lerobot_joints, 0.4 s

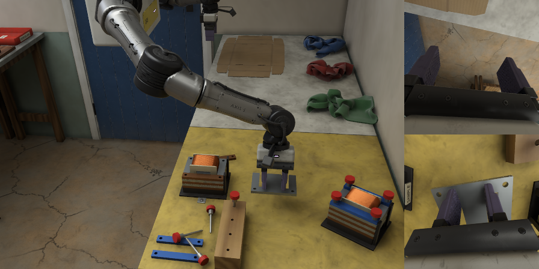R joints 72 60 -98 69 72 -69 -71, 537 -575 88, -1 -29 -96, -100 3 0, 40. L joints -19 62 7 144 63 -103 44, 262 365 179, 0 0 -100, 0 -100 0, 94. Torso joints 405. Base. Camera 488 -1437 793, -13 83 -54, 99 13 -4
{"right_j1.pos": 72.2, "right_j2.pos": 59.9, "right_j3.pos": -98.4, "right_j4.pos": 68.8, "right_j5.pos": 72.1, "right_j6.pos": -68.8, "right_j7.pos": -71.4, "right_grip.pos": 42, "left_j1.pos": -19.0, "left_j2.pos": 62.1, "left_j3.pos": 7.3, "left_j4.pos": 143.8, "left_j5.pos": 63.5, "left_j6.pos": -103.2, "left_j7.pos": 44.2, "left_grip.pos": 100, "t1.pos": 405.3, "forward.pos": 0.0, "left.pos": 0.0, "turn_left.pos": 0.0}

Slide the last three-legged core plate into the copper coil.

{"right_j1.pos": 76.3, "right_j2.pos": 71.6, "right_j3.pos": -98.6, "right_j4.pos": 85.4, "right_j5.pos": 70.4, "right_j6.pos": -73.7, "right_j7.pos": -67.9, "right_grip.pos": 31, "left_j1.pos": -19.0, "left_j2.pos": 62.1, "left_j3.pos": 7.2, "left_j4.pos": 143.8, "left_j5.pos": 63.4, "left_j6.pos": -103.2, "left_j7.pos": 44.2, "left_grip.pos": 100, "t1.pos": 405.7, "forward.pos": 0.0, "left.pos": 0.0, "turn_left.pos": 0.0}
